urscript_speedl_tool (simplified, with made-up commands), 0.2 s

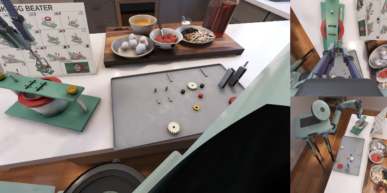R -297 144 302, -6 99 10, 19 -8 98, 20. Base. Head -40 50. Camera 423, 0 77 64, 100 0 0

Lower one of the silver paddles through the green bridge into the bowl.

speedl(in_tool([0.203, -0.088, 0.033, 0.09, -0.04, 0.13]), a=5)
rq_move(255)
set_base([0.000, 0.000, 0.00])
set_head([0.00, 0.00])
